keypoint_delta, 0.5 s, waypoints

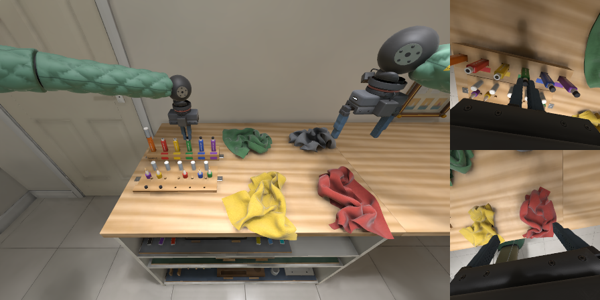R 383 272 401, 0 100 0, 100 0 3, 110. L -164 414 587, 0 100 0, 100 0 0, 10. Base. Camera 532, 0 64 77, 100 0 0

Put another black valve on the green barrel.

R500500500500500500500500501 L499501501513500501489500501 B500500500
